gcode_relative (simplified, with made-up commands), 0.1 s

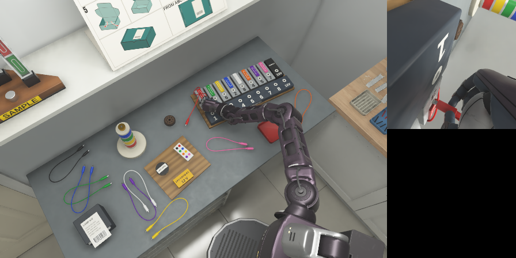R 543 -544 72, 55 -75 -37, 81 59 1, 1, tips 13 29 90, 15 48 92, 5 37 53, -9 36 47, -19 35 43. Base. Camera 283 125 1261, 19 -38 -91, -91 -41 -2

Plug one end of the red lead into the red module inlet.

G91 G1 X-1.2 Y-1.1 Z-2.4 A0.0 B0.0 C0.0 S0.0
